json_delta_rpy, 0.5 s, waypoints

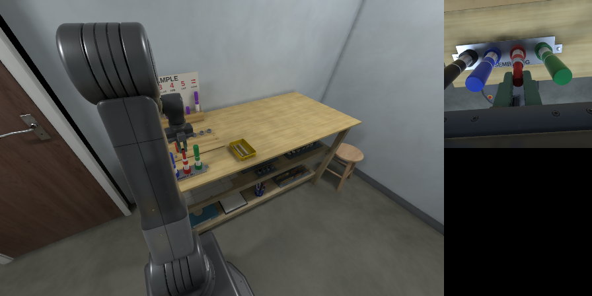R 487 -135 983, 0 0 -100, -2 -100 0, 14. Base. Camera -94 -39 1471, 68 -35 -65, -46 -89 0

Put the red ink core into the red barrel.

{"arm": {"position": {"x": 0.0, "y": 0.0, "z": -48.0}, "rotation": {"roll": 0.0, "pitch": -0.2, "yaw": -0.1}, "grip": 0.10}, "base": {"forward": 0.0, "left": 0.1, "turn_left": 0.0}}
